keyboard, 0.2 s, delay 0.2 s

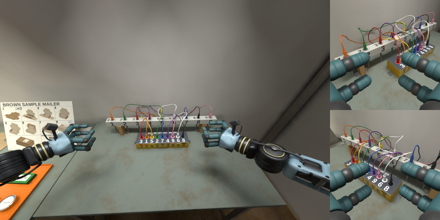R 177 353 349, -63 20 75, 76 0 64, 38, tips 19 -27 112, 19 27 112, -19 27 112, -19 -27 112. L -310 353 331, 58 21 79, 81 0 -59, 38, tips 19 28 112, 19 -27 112, -19 -27 112, -19 27 112. Base. Camera 1395, 0 59 81, 100 0 0

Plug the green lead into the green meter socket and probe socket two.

R> x1
